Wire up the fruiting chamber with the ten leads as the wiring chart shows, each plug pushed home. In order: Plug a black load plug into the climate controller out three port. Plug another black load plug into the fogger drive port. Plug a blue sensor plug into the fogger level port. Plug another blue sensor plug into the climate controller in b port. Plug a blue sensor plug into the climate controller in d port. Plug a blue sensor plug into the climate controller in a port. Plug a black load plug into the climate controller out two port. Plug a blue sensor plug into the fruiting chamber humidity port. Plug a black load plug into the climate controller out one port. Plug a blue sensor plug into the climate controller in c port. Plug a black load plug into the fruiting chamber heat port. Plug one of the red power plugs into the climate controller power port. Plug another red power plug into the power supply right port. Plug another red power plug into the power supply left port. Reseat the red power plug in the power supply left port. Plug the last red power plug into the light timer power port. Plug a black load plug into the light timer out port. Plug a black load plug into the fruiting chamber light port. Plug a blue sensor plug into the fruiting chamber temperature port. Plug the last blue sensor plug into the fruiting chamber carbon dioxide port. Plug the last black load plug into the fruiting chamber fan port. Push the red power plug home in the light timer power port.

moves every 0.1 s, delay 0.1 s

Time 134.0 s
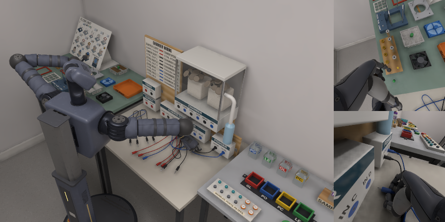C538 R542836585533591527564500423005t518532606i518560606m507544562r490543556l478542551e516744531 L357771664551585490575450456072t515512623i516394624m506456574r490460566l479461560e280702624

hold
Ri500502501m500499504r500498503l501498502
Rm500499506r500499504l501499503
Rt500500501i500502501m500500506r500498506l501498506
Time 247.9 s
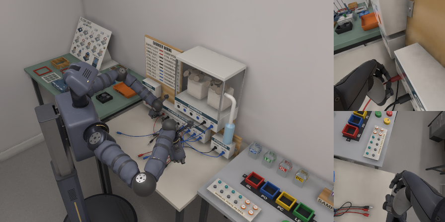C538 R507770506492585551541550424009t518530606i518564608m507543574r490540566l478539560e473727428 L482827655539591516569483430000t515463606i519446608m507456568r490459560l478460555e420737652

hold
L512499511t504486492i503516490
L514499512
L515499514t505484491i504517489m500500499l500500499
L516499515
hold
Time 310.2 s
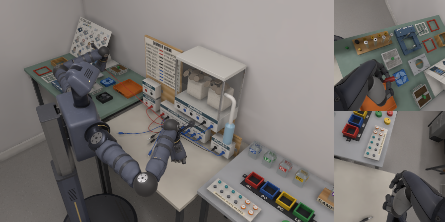C538 R508771506491585551541550424009t518530606i518564608m507543574r490540566l478539560e473728428 L376762723512558580563433539000t516464604i519443608m506455563r490457556l478458551e322738660

hold
hold
hold
hold
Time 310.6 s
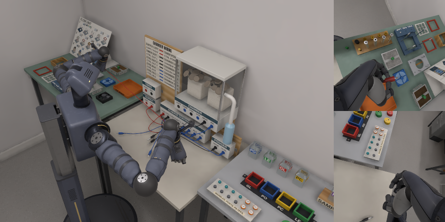C538 R508771507492585551541550424009t518530606i518564608m507543574r490540566l478539560e473728428 L376762723512558580563433539000t516464604i519443608m506455563r490457556l478458551e322738660

hold
Lt507476485
hold
hold
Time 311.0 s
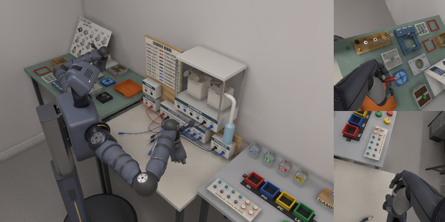C538 R508771507492585551541550424009t518530606i518564608m507543574r490540566l478539560e473728428 L376762723512558580563433539000t516464605i519443608m506455563r490457556l478458551e322738660

hold
R495502509501500500500
R490504518502500501500
R485506527503500502500
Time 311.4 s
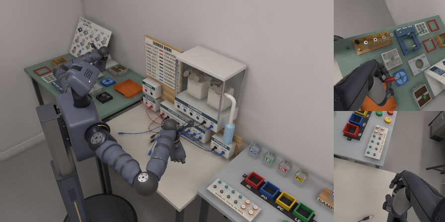C538 R508771508492585552541550424009t518530606i518564608m507543574r490540566l478539560e473728428 L376762723512558580563433539000t516464605i519443608m506455563r490457556l478458551e322738660

R482508534504500502500
R480509538504500502500
R479509539504500503500e520488523
R481508535504500503500
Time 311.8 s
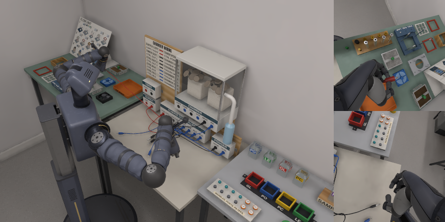C538 R501775522489582556539555427009t518530606i518564608m507543574r490540566l478539560e480724436 L376762723512558580563433539000t516464605i519443608m506455563r490457556l478458551e322738660

R484506530504500502500
R487505523504500501500
R491503516
R495501508
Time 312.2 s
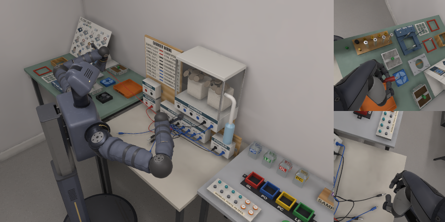C538 R493778536487578561537561430009t518530606i518564608m507543574r490540566l478539560e487721445 L376762723512558580563433539000t516464605i519443608m506455563r490457556l478458551e322738660

R498500503
hold
Lt507476485i506525478
hold
hold
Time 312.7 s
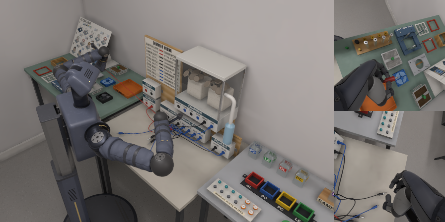C538 R493778537487578561538561430009t518530606i518564608m507543574r490540566l478539560e488721447 L376762723512558580563433539000t516464605i519443608m506455563r490457556l478458551e322738660

R498499501
hold
hold
hold
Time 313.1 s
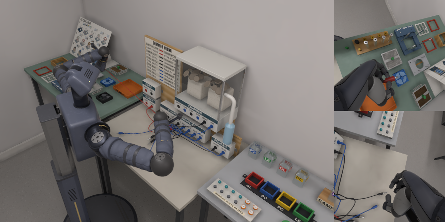C538 R493778537487578561537561430009t518530606i518564608m507543574r490540566l478539560e488721447 L376762723512558580563433539000t517464604i519443607m506455563r490457556l478458551e322738660

L497499502
L495499504
L494499505
L494499504
hold
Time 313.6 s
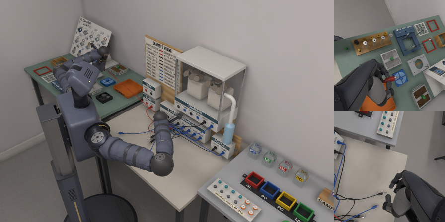C538 R493778537487578561537561430009t518530606i518564608m507543574r490540566l478539560e488721447 L375761724512558580563433539000t517464604i519443607m506455563r490457556l478458551e321738659

Lt507476486
hold
hold
hold
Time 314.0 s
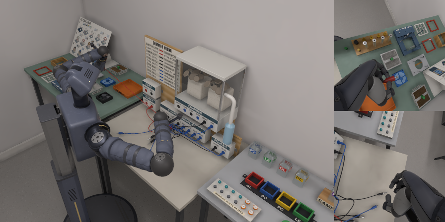C538 R493778537487578561537561430009t518530606i518564608m507543574r490540566l478539560e488721447 L375761724512558580563433539000t517464605i519443607m506455563r490457556l478458551e321738659

L497500502
hold
L496499503
L495499504
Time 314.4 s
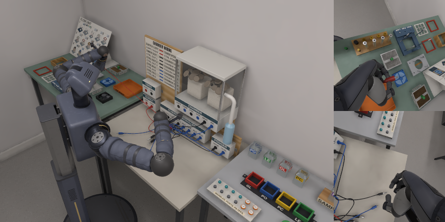C538 R493778537487578561537561430009t518530606i518564608m507543574r490540566l478539560e488721447 L375761724512558580563433539000t517464605i519443607m506455563r490457556l478458551e321738659

L494499505
L493499505
L494499504
hold
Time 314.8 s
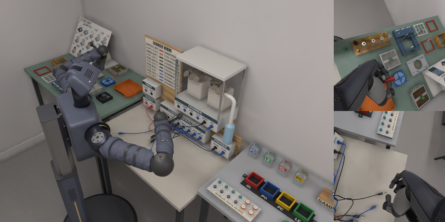C538 R493778537487578561537561430009t518530606i518564608m507543574r490540566l478539560e488721447 L374761725512558580563433539000t517464605i519443607m506455563r490457556l478458551e321738659

hold
L496500503
hold
hold
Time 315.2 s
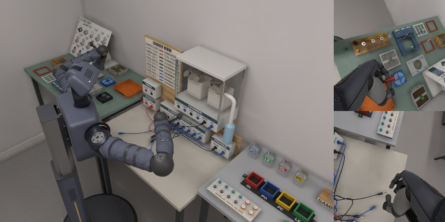C538 R493778537487578561537561430009t518530606i518564608m507543574r490540566l478539560e488721447 L373761725512558580563433539000t517464605i519443607m506455563r490457556l478458551e321738659

hold
L495500504
L493499505
L492499505
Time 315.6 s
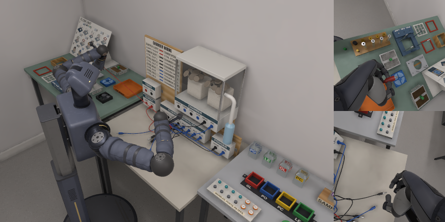C538 R493778537487578561537561430009t518530606i518564608m507543574r490540566l478539560e488721447 L373760725512558580563433539000t517464605i519443607m506455563r490457556l478458551e321738659

L492499505
hold
hold
hold
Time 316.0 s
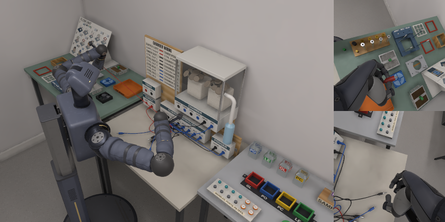C538 R493778537487578561537561430009t518530606i518564608m507543574r490540566l478539560e488721447 L372760726512558580563433539000t517464605i519443607m506455563r490457556l478458551e321739659

hold
hold
hold
L494499505
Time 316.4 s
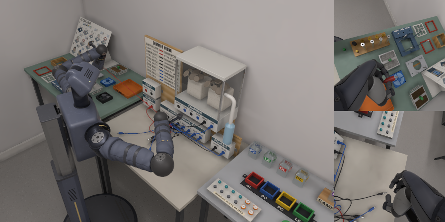C538 R493778537487578561537561430009t518530606i518564608m507543574r490540566l478539560e488721447 L372760726512558580563433539000t517464605i519443607m506455563r490457556l478458551e321739659

L493498506
L492498506
L491499506
hold
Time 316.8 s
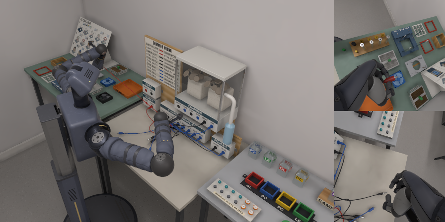C538 R493778537487578561537561430009t518530606i518564608m507543574r490540566l478539560e488721447 L371759727512558580563433539000t517464605i519443607m506455563r490457556l478458551e320739659

R497498501500500500500
hold
hold
hold
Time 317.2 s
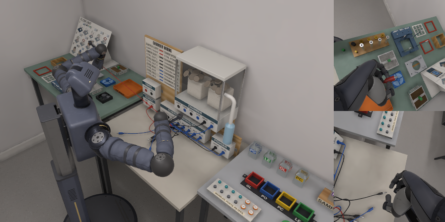C538 R493778537486578561537561430009t518530606i518564608m507543574r490540566l478539560e488721447 L371759727512558580563433539000t517464605i519443607m506455563r490457556l478458551e320739659

hold
hold
L501500497501502500500
L508499489502505501500
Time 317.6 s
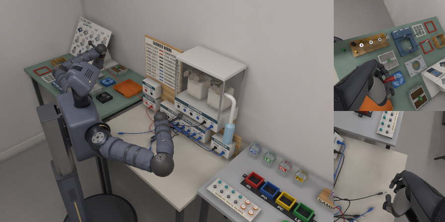C538 R493778537486578561537561430009t518530606i518564608m507543574r490540566l478539560e488721447 L371759727512558580564433539000t517464605i519443607m506455563r490457556l478458551e320739659

L517497480503510502500
L526494472504514502500
R500500500 L532490466506517502500i506524480
L534485464507518502500
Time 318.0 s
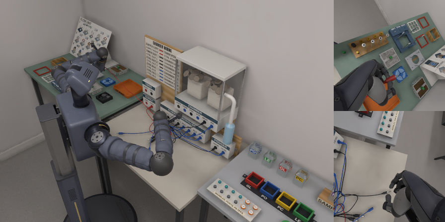C538 R492778538487578561538561430009t518530606i518564608m507543574r490540566l478539560e489721447 L380757717523554581571433524000t520465605i519444606m506455563r490457556l478458551e319739658

L534480465508520502500
L532476468509521502500
L527473471509521501500
L523470474509521500500
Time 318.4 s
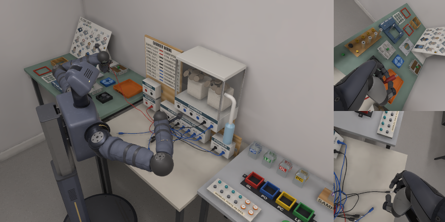C538 R493778537487578561537561430009t518530606i518564608m507543574r490540566l478539560e489721447 L395748702546544577575435493000t521465605i519444606m506455563r490457556l478458551e321737659

L522467476510521499500e502502501
L521465477510520498500e503503501
L521464478510520497500
L522465478509521496500
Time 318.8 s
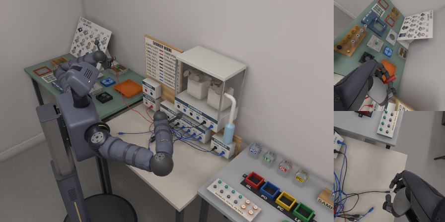C538 R492778537487578561537561430009t518530606i518564608m507543574r490540566l478539560e488721447 L406733691569533565567437461000t521465605i519444606m506455563r490457556l478458551e322738660

L522465477509521496500
L523464476510521496500
L526466475509520496500
R500500500 L527467474509520495500
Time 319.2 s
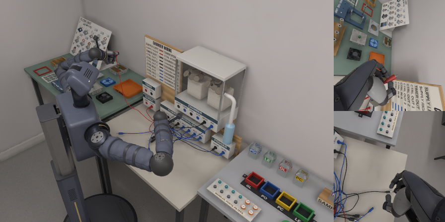C538 R492778537487578561537561430009t518530606i518564608m507543574r490540566l478539560e488721447 L416717680587520544547441434000t521465605i519444606m506455563r490457556l478458551e324736661

L528468474509519495500
L528469473509518495500
L529470472508518495500
L531472472508518495500t502475484i506524481
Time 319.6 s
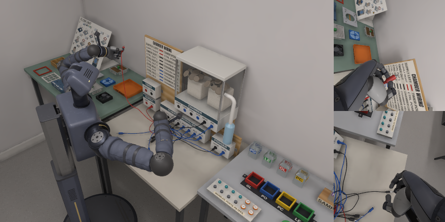C538 R492778537487578561537561430009t518530606i518564608m507543574r490540566l478539560e488721447 L429703668597510520522448417000t521465605i519444606m506455563r490457556l478458551e329731664

L531473472508517494500
L531473471508517494500
L531473471508516493500e517482503
L532474471507515493500e517482504
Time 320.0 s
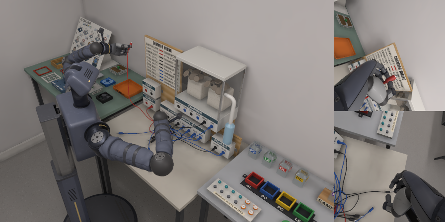C538 R492778537487578561537561430009t518530606i518564608m507543574r490540566l478539560e488721447 L443690654600501495496458409000t520465605i519444607m506455563r490457556l478458551e337725667

L533475470507514493500
L534478470507514494500
L535479471507512493500
L536479470506511493500
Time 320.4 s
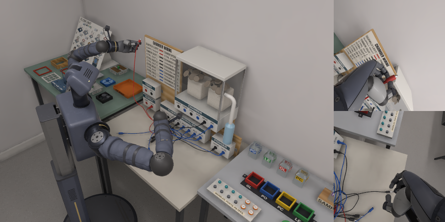C538 R492778537487578561537561430009t518530606i518564608m507543574r490540566l478539560e488721447 L458680640596493474473469409000t520465605i519444607m506455563r490457556l478458551e347717668

L536480469506509494500
L536482469506508494500e536481497
L537483469506507494500e538481494
L538484469506505494500e541482492
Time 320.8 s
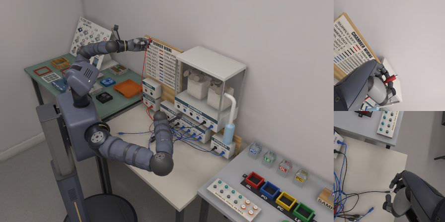C538 R492778537487578561537561430009t518530606i518564608m507543574r490540566l478539560e488721447 L474671626591487460458481411000t520465605i519444607m506455563r490457556l478458551e363709668

L538485469506504494500e543484490
L538486470506504495500e542486488
L535488472506503495500e539488486
L531489475505503495500e534491486
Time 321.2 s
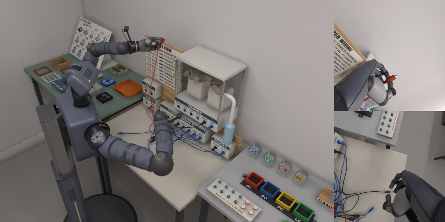C538 R492778537487578561537561430009t518530606i518564608m507543574r490540566l478539560e489721447 L488665614587485454452491413000t520465605i519444607m506455563r490457556l478458551e382702664

L524491480504502496500e526493488
L516493487
L508496493501501499500t501475484
hold
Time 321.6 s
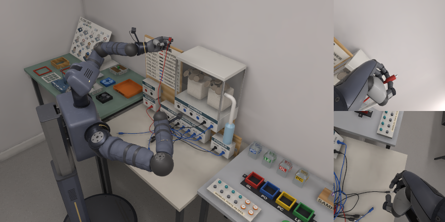C538 R493778537487578561537561430009t518530606i518564608m507543574r490540566l478539560e488721447 L500661605585483450449500414000t520465605i519444607m506455563r490457556l478458551e393698659

hold
hold
hold
hold
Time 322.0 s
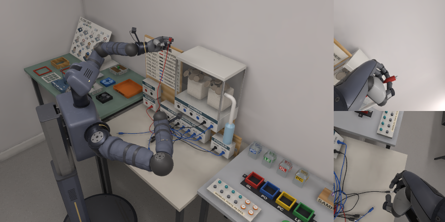C538 R492778537487578561537561430009t518530606i518564608m507543574r490540566l478539560e488721447 L500661605584483449448500414000t517465605i519443607m506455563r490457556l478458551e394698658

hold
hold
hold
hold
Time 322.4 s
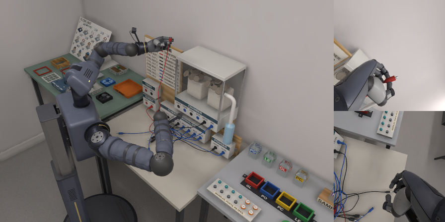C538 R492778537487578561537561430009t518530606i518564608m507543574r490540566l478539560e488721447 L500661604584483449448500414000t517465605i519443607m506455563r490457556l478458551e394698658

hold
hold
hold
L499492500
L499484500
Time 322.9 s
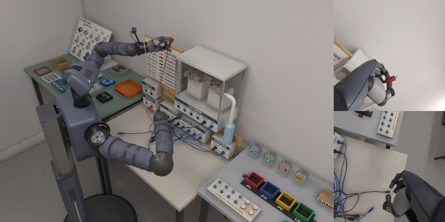C538 R492778537487578561537561430009t518530606i518564608m507543574r490540566l478539560e488721447 L500661604584483449448500414000t517465605i519443607m506455563r490457556l478458551e394698658

L500479500
L500478500
L500477499
L500477499
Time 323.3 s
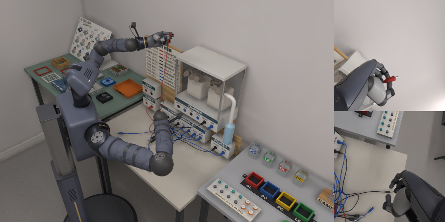C538 R492778537487578561537561430009t518530606i518564608m507543574r490540566l478539560e488721447 L500653605584483449449500414000t517465605i519443607m506455563r490457556l478458551e394694656

L499476500
L499476500t505475483i506524482e499487492
L499480500e499488492
L500485500
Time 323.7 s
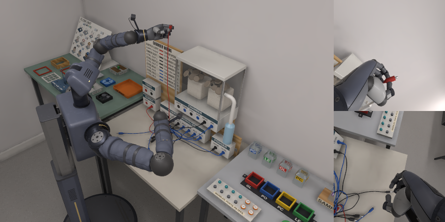C538 R492778537487578561537561430009t518530606i518564608m507543574r490540566l478539560e488721447 L500642604584483449448500414000t517465605i519443607m506455563r490457556l478458551e394690653

L500491501
hold
hold
hold
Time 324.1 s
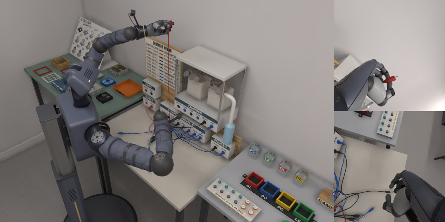C538 R492778537487578561537561430009t518530606i518564608m507543574r490540566l478539560e488721447 L500638605584483449448500414000t517465605i519443607m506455563r490457556l478458551e394687651

hold
hold
hold
hold
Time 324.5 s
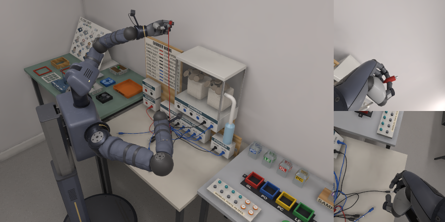C538 R492778537487578561537561430009t518530606i518564608m507543574r490540566l478539560e488721447 L500638605584483449448500414000t517465605i519443607m506455563r490457556l478458551e394688651

hold
hold
hold
hold
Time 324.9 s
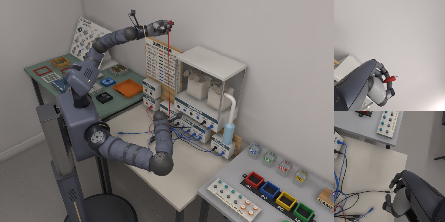C538 R492778537487578561537561430009t518530606i518564608m507543574r490540566l478539560e488721447 L500638605584483449448500414000t517465605i519443607m506455563r490457556l478458551e394688651

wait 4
L499498499
L499492498
L498485498
L497479497
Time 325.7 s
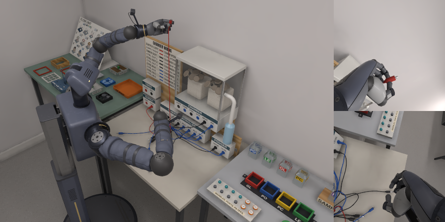C538 R492778537487578561537561430009t518530606i518564608m507543574r490540566l478539560e488721447 L500636604584483449448500414000t517465605i519443607m506455563r490457556l478458551e395687651

L496476497
L496476497
L496476497t505475482
L497475498
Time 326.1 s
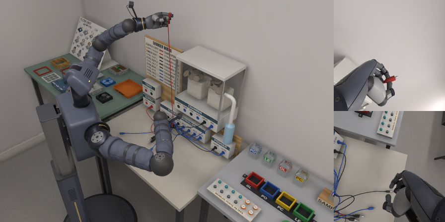C538 R492778537487578561537561430009t518530606i518564608m507543574r490540566l478539560e488721447 L499626603584483449448500414000t517465605i519443607m506455563r490457556l478458551e395683647

L496476497
L496479497
L496483497
L496488498
